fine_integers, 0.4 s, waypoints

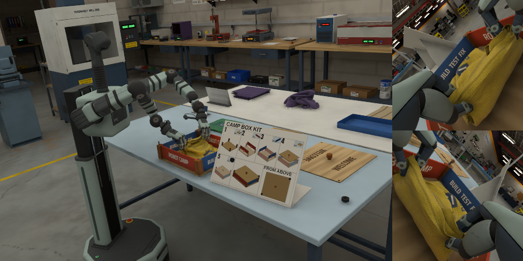R 453 69 882, 21 11 -97, 97 -17 19, 1, tips 9 27 104, 18 39 104, 4 42 107, -11 40 103. L 525 197 879, 3 -24 -97, -67 72 -19, 0, tips 17 -30 104, 18 -43 106, 4 -34 102, -10 -38 102. Base. Camera 1219 -1536 1613, -37 87 -34, 93 35 -10
45300,6910,88250,23312,19890,3632,119,872,2664,10373,1781,3910,10447,378,4176,10674,-1123,3958,10273,52461,19655,87939,10997,-28556,3572,0,1687,-2956,10428,1815,-4317,10583,397,-3364,10234,-1040,-3780,10170,0,0,0

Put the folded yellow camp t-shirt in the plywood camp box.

43536,7890,86906,23682,20411,2976,0,1692,5875,8834,1460,2018,9314,424,2934,9918,-1094,3866,10230,50726,20639,86471,10902,-28412,2535,0,1762,-6148,8726,1472,-1987,9367,484,-2917,9951,-1038,-3768,10164,-3,0,-1
